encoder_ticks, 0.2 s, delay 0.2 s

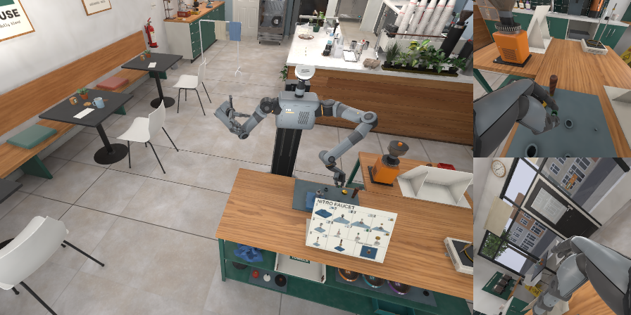R joints 4 31 57 119 -86 81 -118, 418 -365 515, 42 91 1, 90 -42 -10, 96, tips 17 -13 122, 29 106 123, 6 107 125, -18 107 121. L joints 87 68 -109 112 -127 83 16, 515 294 117, 63 3 -78, 29 -94 19, 0, tips 16 -36 123, 25 -60 125, 6 -44 67, -13 -42 60. Torso joints 678. Base. Camera 1649 -282 1315, -74 -8 -67, -11 99 0
2098,2403,2695,3399,1070,2967,711,96,17,-13,122,29,106,123,6,107,125,-18,107,121,3034,2817,811,3319,601,2988,2229,0,16,-36,123,25,-60,125,6,-44,67,-13,-42,60,678,0,0,2048

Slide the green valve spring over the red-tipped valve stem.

2098,2403,2695,3399,1070,2967,711,96,17,-13,122,29,106,124,6,107,125,-18,107,121,3081,2744,862,3314,619,2999,2150,0,18,-40,123,25,-54,124,6,-44,67,-13,-42,60,678,0,0,2048
